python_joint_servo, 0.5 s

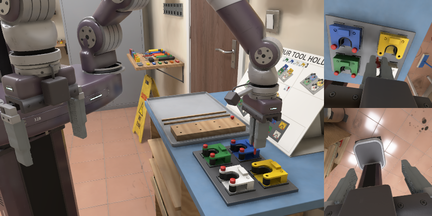R joints -7 -7 25 125 0 36 7, 312 -159 229, 0 0 -100, 0 -100 0, 94. L joints 8 45 17 78 0 40 41, 526 257 100, 0 0 -100, 76 -65 0, 11. Torso joints 782. Base. Camera 706 -377 444, -56 74 -37, 81 59 -4
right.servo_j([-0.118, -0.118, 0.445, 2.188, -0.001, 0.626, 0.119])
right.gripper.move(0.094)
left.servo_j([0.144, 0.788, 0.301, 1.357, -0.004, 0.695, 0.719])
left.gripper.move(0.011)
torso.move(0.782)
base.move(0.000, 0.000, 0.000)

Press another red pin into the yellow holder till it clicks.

right.servo_j([-0.117, -0.117, 0.445, 2.188, 0.000, 0.626, 0.117])
left.servo_j([0.135, 0.829, 0.306, 1.328, 0.002, 0.673, 0.724])
left.gripper.move(0.000)
